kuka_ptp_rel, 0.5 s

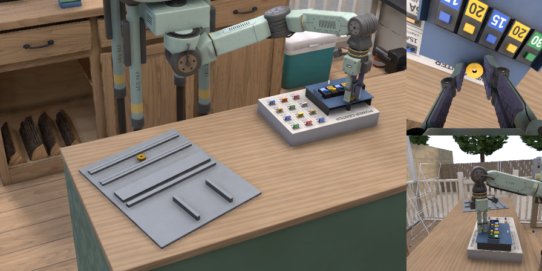R joints -84 106 77 71 79 107 167, 627 433 975, 0 0 -100, -39 92 0, 30. Torso joints 588. Base. Camera 2031 -744 2005, -75 34 -56, 41 91 2

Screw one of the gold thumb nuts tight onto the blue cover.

PTP_REL {A1 -0.08, A2 0.55, A3 0.78, A4 -0.04, A5 -0.79, A6 -0.51, A7 -15.53}
GRIP(34.4)
